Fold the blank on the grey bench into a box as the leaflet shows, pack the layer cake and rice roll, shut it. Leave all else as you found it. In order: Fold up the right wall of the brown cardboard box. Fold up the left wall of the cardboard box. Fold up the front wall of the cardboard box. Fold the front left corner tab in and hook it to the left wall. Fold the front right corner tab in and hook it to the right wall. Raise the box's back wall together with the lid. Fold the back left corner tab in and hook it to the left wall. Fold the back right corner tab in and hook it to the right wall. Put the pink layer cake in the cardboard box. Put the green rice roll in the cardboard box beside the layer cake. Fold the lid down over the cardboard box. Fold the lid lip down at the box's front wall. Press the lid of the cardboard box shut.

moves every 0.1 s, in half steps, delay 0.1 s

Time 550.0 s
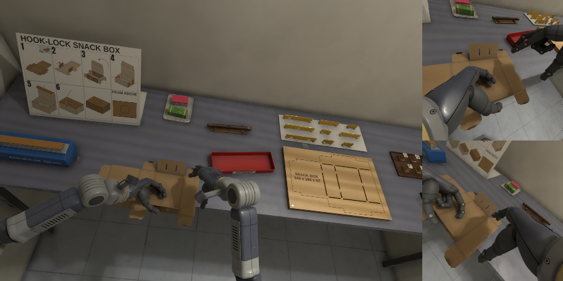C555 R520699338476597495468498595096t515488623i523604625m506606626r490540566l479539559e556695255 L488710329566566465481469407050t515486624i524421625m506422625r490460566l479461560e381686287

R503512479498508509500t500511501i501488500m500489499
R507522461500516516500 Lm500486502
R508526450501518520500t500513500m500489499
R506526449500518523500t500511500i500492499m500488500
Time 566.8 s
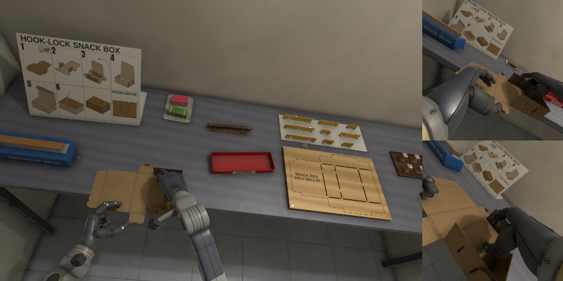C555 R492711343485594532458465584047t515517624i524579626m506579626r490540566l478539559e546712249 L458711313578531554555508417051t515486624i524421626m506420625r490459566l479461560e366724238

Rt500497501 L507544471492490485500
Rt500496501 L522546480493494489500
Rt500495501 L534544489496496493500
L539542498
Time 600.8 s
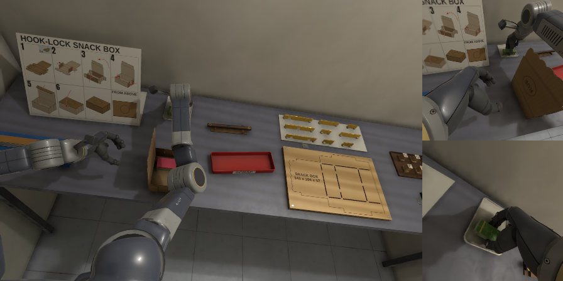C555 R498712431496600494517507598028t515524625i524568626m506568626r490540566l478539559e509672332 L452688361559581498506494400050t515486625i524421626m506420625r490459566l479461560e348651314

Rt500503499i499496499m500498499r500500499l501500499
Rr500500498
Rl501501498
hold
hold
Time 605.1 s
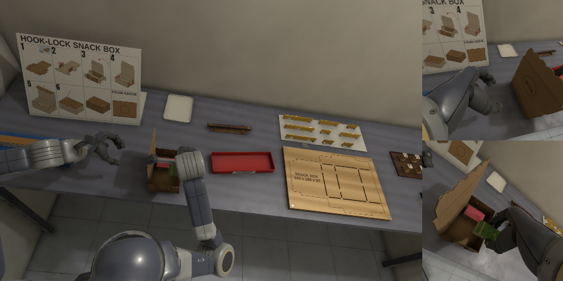C555 R504693353496600493506507600026t515525624i524565625m506566625r490540564l479540557e532697285 L452688360559581498506494400050t515486625i524421626m506420625r490459566l479461560e348651314

R450498498e517476517
R434502497e521470523
R440514497e509484518
R460530498e494508500
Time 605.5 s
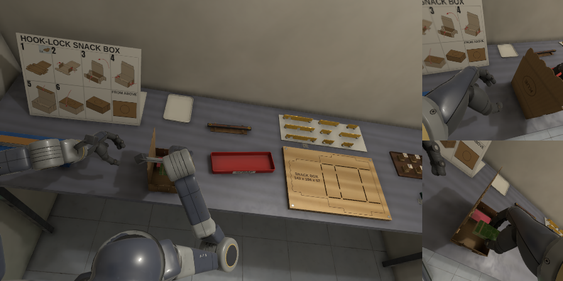C555 R493695353496600493506507600026t514525624i524565625m506566625r490540564l479540557e536692288 L452688361559581498506494400050t515486625i524421626m506420625r490459566l479461560e348651314

R482546499
R496554498
R500554498
R500548500
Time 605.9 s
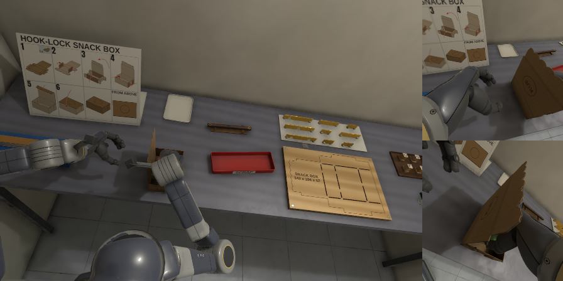C555 R491705353496600493506507600026t514525624i524565625m506566625r490540564l479540557e531699281 L452688360559581498506494400050t515486625i524421626m506420625r490459566l479461560e348651314

R500538502
R500524502
hold
hold
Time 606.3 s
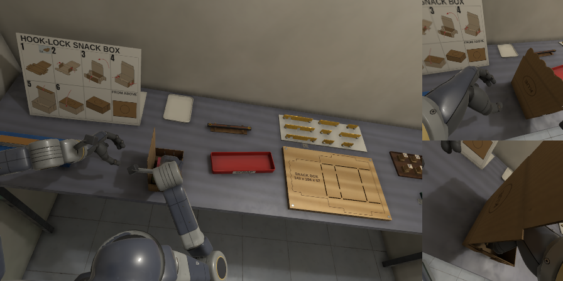C555 R491712354496600493506507600026t515525624i524565625m506566625r490540564l479540557e528702277 L452688360559581498506494400050t515486625i524421626m506420625r490459566l479461560e348651314

hold
hold
Ri500499500
R498496498t501500500i500502500m500502500r500500501l500499501
R498496496t501498500i500505500m500505500r500500502l500500502
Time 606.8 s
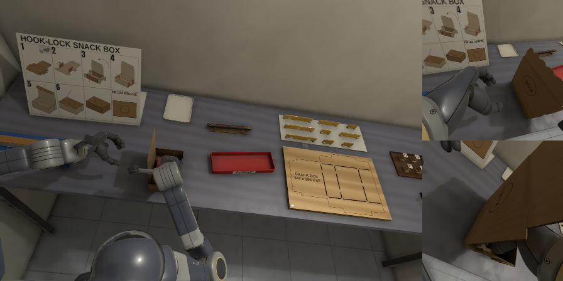C555 R491712354496600493506507600027t515524624i524566626m506566625r490540564l479540558e528702277 L452688360559581498506494400050t515486625i524421626m506420625r490459566l479461560e348651314

R498490496t500497500i500506500m500506500l500500502
R498468498m500505500l500500501e519480523
R500446498e528466541
R500436498m500501500e528462549
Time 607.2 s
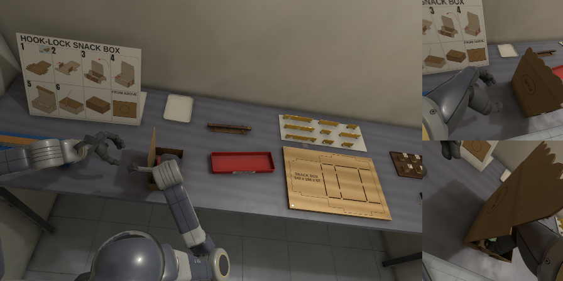C555 R491706354496600493506507600035t515522624i524572626m506572625r490540566l479539559e532699282 L452688361559581498506494400050t515486625i524421626m506420625r490459566l479461560e348651314

R500436498 L504500496
R510446498502500506500m500499500 L536498496
R524460501501504514500 L570498495
R544480504503508522500 L584498494e579492527
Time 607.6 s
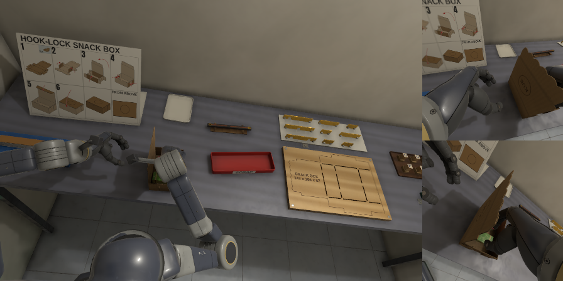C555 R494694354489599494508506599035t515521624i524572626m506572625r491540566l479539559e535693287 L463688360559581498505493400050t515486625i524421626m506420625r490459566l479461560e355652317

R558494507505510528500 L576498495
R562500507507510530500 L542498496
R562500509507510530500 L510498496
R560502509505510530500e486516463 L496498498
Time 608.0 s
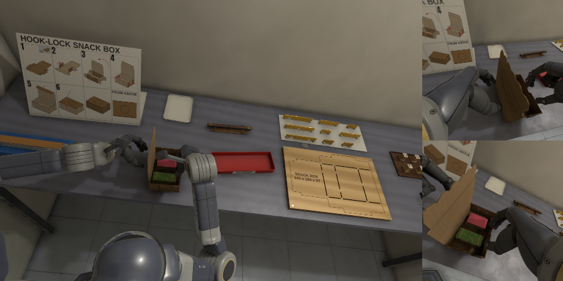C555 R506694356469595500513505599035t515521624i524572626m506572625r491540566l479539559e532699278 L471688360558581498506494400050t515486625i524421626m506420625r490459566l479461560e365651320

R554506506505510528500e485514469
R536522504505508520500e477520477
R514540503503504512500
R494550502
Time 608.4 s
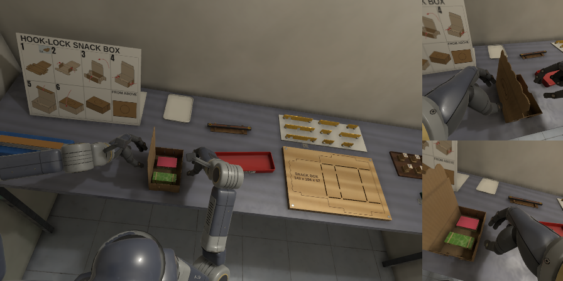C555 R514698358454589504518504598035t515521624i524572626m506572625r490540566l479539559e527704272 L471688360559581498506494400050t515486625i524421626m506420625r490459566l479461560e365650320

R484552499
R488534497500500500500e464522496
hold
R498500498
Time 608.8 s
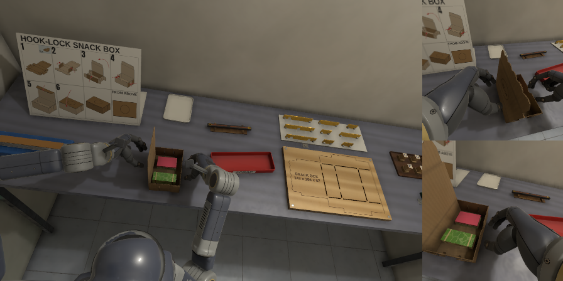C555 R511706358453588504518505598035t515521624i524572626m506572625r491540566l479539559e520708270 L471688360559581498506494400050t515486625i524421626m506420625r490459566l479461560e365650320

hold
Rt500496500i500504500m500505500 L500498498
R492498502t500493500i500507500m500508500 L510498500500498500500
R486498505m500507500 L520498501
R486498505 L520498501
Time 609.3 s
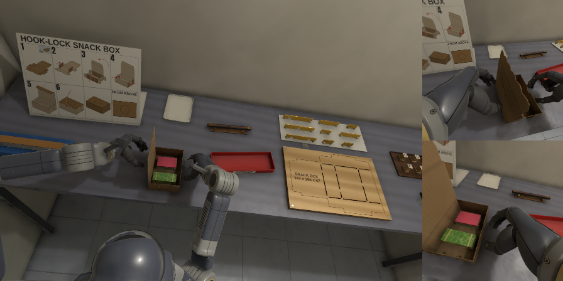C555 R510706359453588504518505598047t515516624i524578626m506578625r491540566l479539559e520708271 L473688360559581499506494400050t515486625i524421626m506420625r490459566l479461560e367650320

R490498502 L516498499
L520500497
L524502495
L526504495
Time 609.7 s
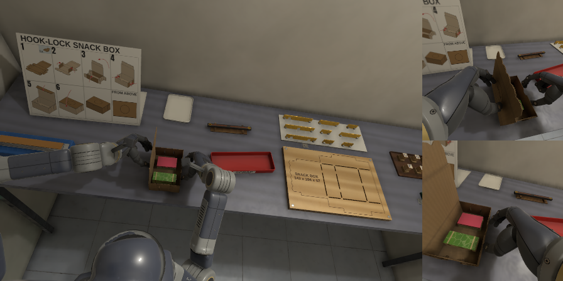C555 R509706359453588504518505598049t514515624i524579626m506579625r491540566l479539559e520709271 L477688360558581499506494400050t515486625i524421626m506420625r490459566l479461560e372651321

L524508497
Rt501499500 L524510497e522502501
L522514497e524500501
L520516497
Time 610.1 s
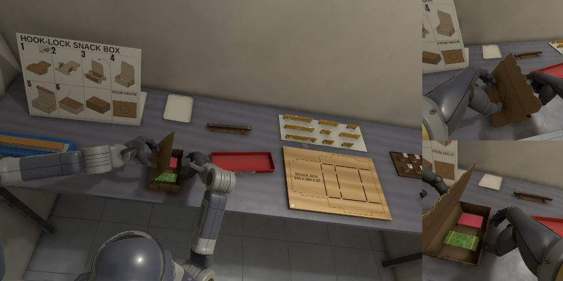C555 R509706359453588504518505598049t514515624i524579626m506579625r491540566l479539559e520708271 L483690360559581498506494400050t514486625i523421626m506420625r490459566l479461560e377651321

R502498496502498498500 L518518497t501500499
R524492495508488492500 L512512497
R546484494517480487500e512494499 L506508496
R554472492521476483500e512494505 L504506496
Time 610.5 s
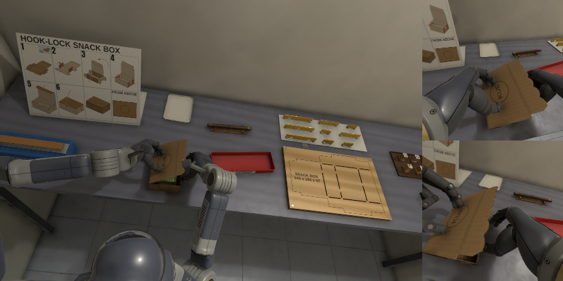C555 R513705359456590505512500599050t515514624i524579626m506579625r490540566l479539559e521708271 L486693360558581499506494400050t515486624i523421626m506421625r490459566l479461560e380653321

R546462492523476481500 L504508496t500500501
R530456493523476481500 L504510498
R518456495521478483500 L504512498m500501500
R508472496512486491500 L504512498
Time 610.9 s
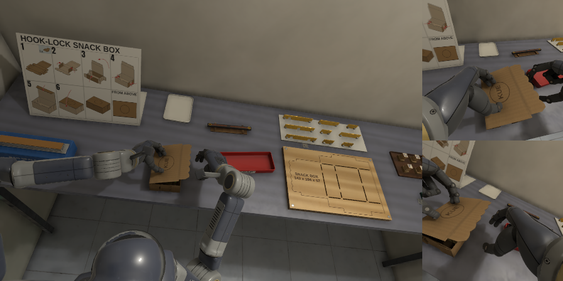C555 R522697358467593514492483598050t515514624i524579626m506579625r491540566l479539559e525705271 L487695360558581499506494400050t515486625i523421626m506420625r490459566l479461560e381654321

R500490496 L504512496
R498498498 L502508496
R498498498
hold
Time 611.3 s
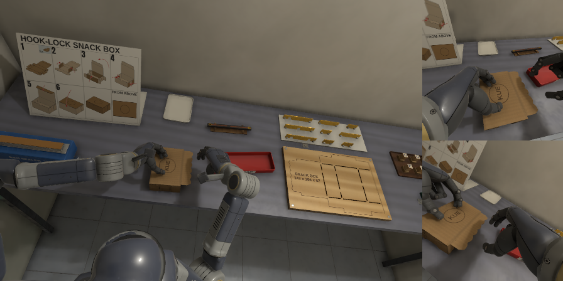C555 R523695358469594516488480597050t515514624i524579626m506579625r491540566l479539559e526705272 L488697360559581499507494400050t515486625i523421626m506421625r490459566l479461560e382655321

hold
R472508501
R448518502
R458526500
R482528499 Lm500499501
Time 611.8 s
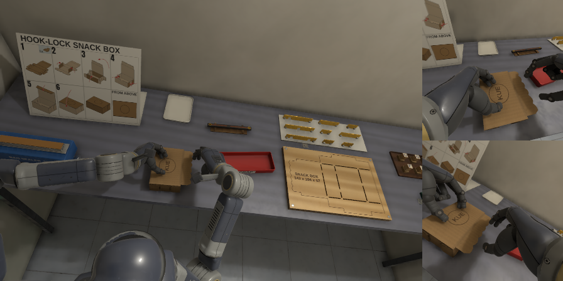C555 R516698359469594516488480597050t515514624i524579626m506579625r491540566l479539559e521708271 L488697360559581499506494400050t515486625i523421626m506421625r490459566l479461560e382655321

R494526498e472516503
R494520498e472514505
R490516498e480510503 L500502498
R488514497e486506499
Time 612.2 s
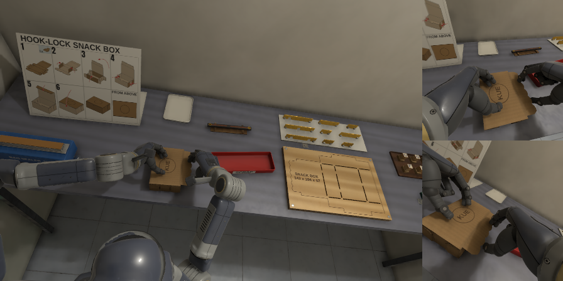C555 R515703359469594516488479597050t515514624i523579625m506579625r491540566l479539559e515711271 L488697360558581499507494400050t515486625i523421626m507421625r490459566l479461560e382655320

R488512499e490506500
R488510499i501500500e492504500
R490508500e494502500
L500502498
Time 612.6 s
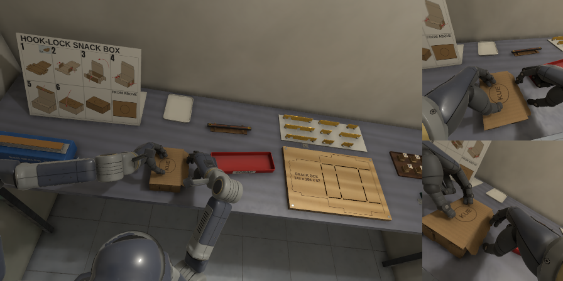C555 R514705359469594517489479597050t515514624i523579625m506579625r491540566l479539559e513712270 L488697360558581499507494400050t515486625i523421626m507421625r490459566l479461560e382655321

R500494498
R508480498 L498500498
R508474498 L488486497496500498500m499498501
R504476496 L476476499490500498500e478484503
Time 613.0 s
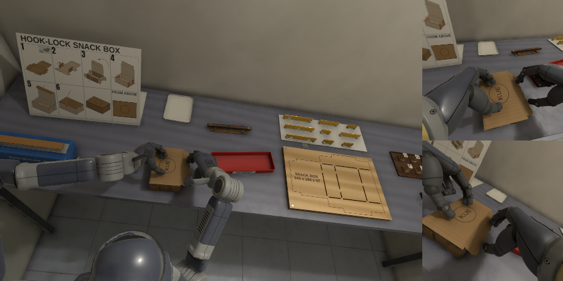C555 R515702359469594516488480597050t515514624i524579625m506579625r490540566l479539559e517710272 L488697360559581499506494400050t515486625i523421626m507421626r490459566l479461560e381655321

R500482496 L454486504480498495500
L436504505472498493500m500501500
L436518505470500493500
L448526504476500495500m501501499
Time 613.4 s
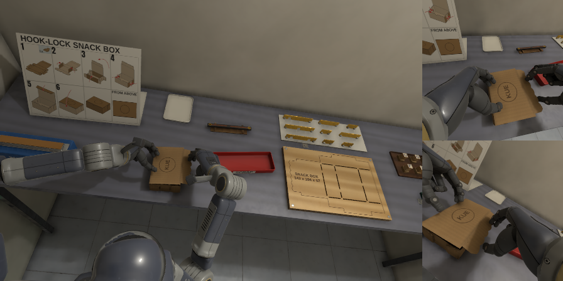C555 R515700358469594516488480597050t515514624i524579625m506579625r491540566l479539559e518710272 L477696360562577487507477403050t515486625i523421626m506420626r490459566l479461560e370657320

L472542503486500497500e476522491
R500500498 L492548500
L500532496
L500512496
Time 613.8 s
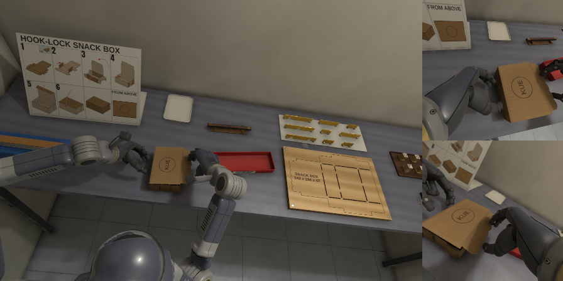C555 R515700359469594516488480597050t515514624i524579625m506579625r491540566l479539559e518710272 L472705360563575479506468405050t515486625i523421626m507421625r490459566l479461560e367661318

hold
hold
R498496500496496498500 L506498498500498500500
R500494502492492498500 L514498497
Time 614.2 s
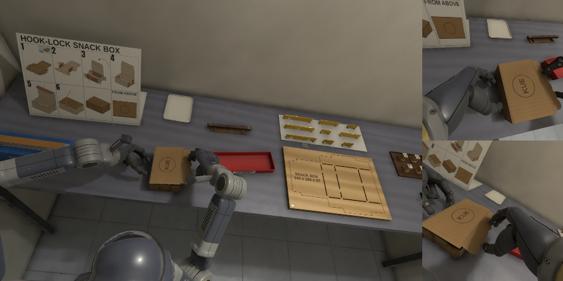C555 R515700359469594515488480597050t515514624i524579625m506579625r491540566l479539559e519709273 L473706360563575480507469405050t515486625i523421626m507421625r490459566l479461560e368661318

R500496500494494498500 L514498497
R498498498 L508498498
R492498498 L502496498
R490498498
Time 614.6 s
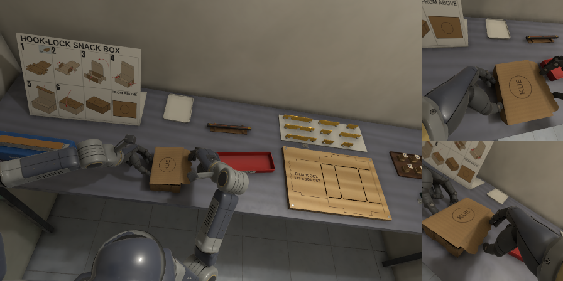C555 R515699359470595511484484597050t515514624i524579625m506579625r490540566l479539559e521708274 L475705360563575480507469405050t515486625i523421626m507421625r490459566l479461560e370661319

R492498498 L500498496
hold
R496496496508506502500t501501500
R496494494516512505500
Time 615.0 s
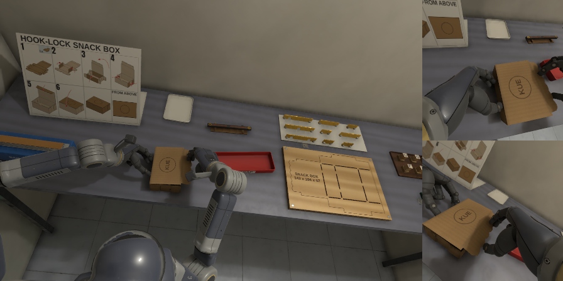C555 R514699359470595512485483597051t514513624i524579625m506579625r491540566l479539559e519709273 L475705360563575480507469405050t515486625i523421626m507421625r490459566l479461560e370661319

R496492494516514505500 Lt500500499
R494492496514514503500
R490494496512514503500t502502500 L500500498
R488494495510514502500e454520498 Li501501499
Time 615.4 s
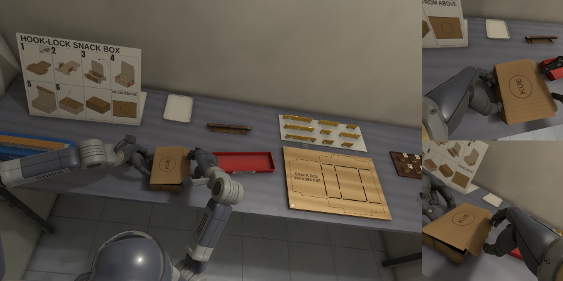C555 R514698359469592526495472596051t513513624i524579625m506579625r491540566l479539559e511713270 L475705360563575480507469405050t515485624i523420626m507421625r490459566l479461560e370661319

R488494497506514500500t503502500e458516502
R486494497504512500500e468510499
R486494497504510500500e476508495 Lt501500501
R486496497502508500500t504503501 L500498498498500500500
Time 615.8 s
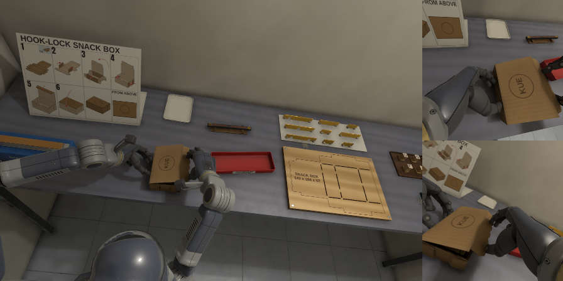C555 R511696358471590534506466594051t513513624i524580625m506579625r491540566l479539559e503716270 L475705360563575480508469405050t514485624i524420625m507421625r490459566l479461560e370661319

R486502499500500500500t505503501i499499500 L500488500488502499500i501501501
R486508501496492500500 L502480502478502499500
R488506499494488500500 L504476500480492499500t501501500e518478507
R494502500494488500500 L506478496488478499500t501501500i500502500
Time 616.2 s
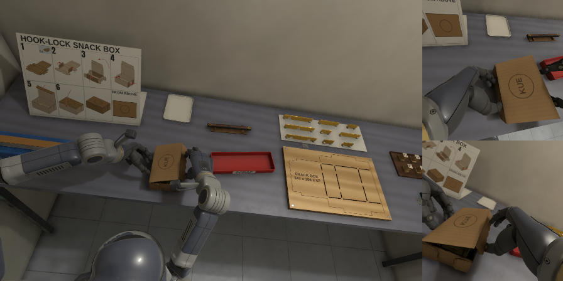C555 R510697359471590532504467594050t517515625i523581625m506579625r491540566l479539559e503716270 L475703361563572473508459409050t515485625i524420626m507421625r490459566l479461560e373659320

R496500500494490500500i501498500 L508484494492470500500
R496500498494490500500t499500499i501498500 L508490492494468498500
R496498498496492498500t498499499 L506494494498468498500
R498498500t497498499i501499500 L506496494502470500500
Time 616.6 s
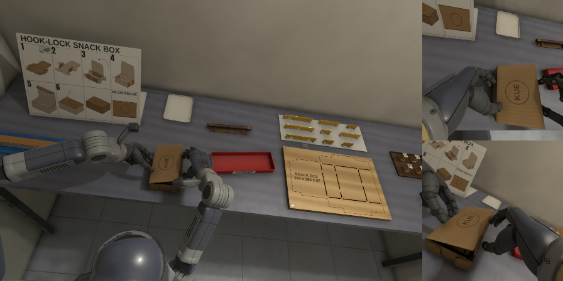C555 R509697359469591527497471596048t517516625i523579625m506579625r491540566l479539559e508714272 L477700361569571483527454416051t515486625i523421626m507421625r490459566l479461560e376657320

R498498500498496500500 L508496494504470500500
R498500498t499499500i501500500 L508498494506470500500e528486503
R500508498498496500500 L508502494508476502500e524490501
R502514498496496500500 L506502496508482502500e524494501
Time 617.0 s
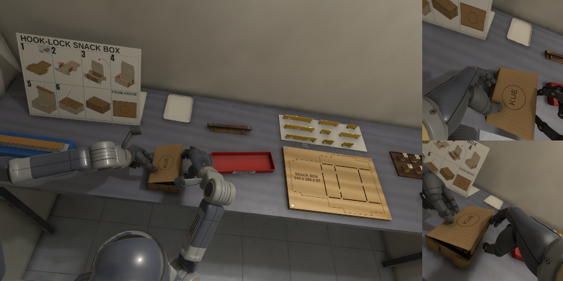C555 R509698359469592525494472596049t515514624i523578625m506579625r491540566l479539559e509714272 L479700360570572501546457422050t515486625i524421625m507421625r490459566l479461560e380654321

R504518498496496498500i501501500 L502504496504488502500
R506518498 L502506498502492502500
R508510498 L502506498500492500500
R514500499 L500506498500494500500t500499500
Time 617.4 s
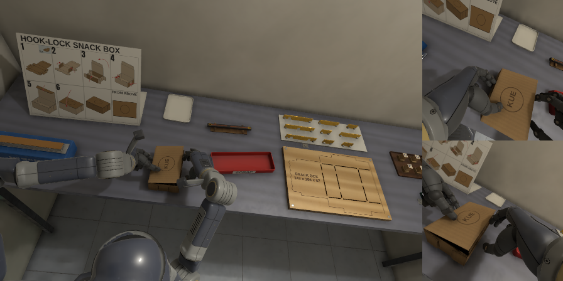C555 R510702359469592522492475596050t515514624i524579625m506579625r491540566l479539559e509714272 L480701361568573509553460425051t515487625i524421625m507421625r490459566l479461560e383654321

R524492497500500500500 L500506498500494500500
R530490497 L500506498i500499500
R520492497 L500506498500496500500t499498500
Ri499500500 L500506498
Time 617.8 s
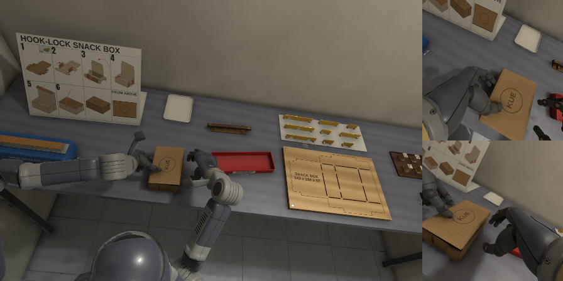C555 R516700359469592522492475596050t515514624i524579625m506579625r491540566l479539559e512713272 L480702361568572512556459428051t516487625i524421625m507421625r490459566l479461560e384655320

hold
L500504498
Lt499498499
hold
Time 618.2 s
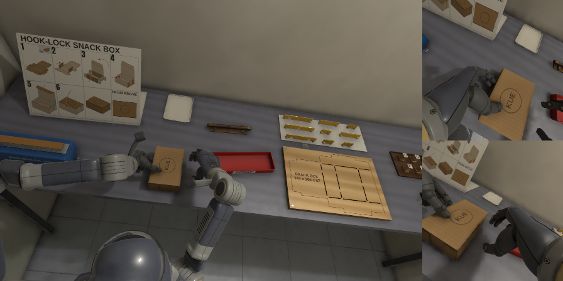C555 R516700359469592522492475596050t515514624i523579625m506579625r491540566l479539559e512713272 L480703361568572512556459428051t515487625i524421625m507421625r490459566l479461560e385655320

Lt499497499
L498500498
R500494498t500496500i500504500m500504500 L496496498t499502500i500495500m500495500
R506476496t500487500i500513500m500513500 L484480499502508502500t498512500i500485499m500487500
R514454493t500479500i500521500m500520500 L470458497504520500500t499523500i500478499m500479500
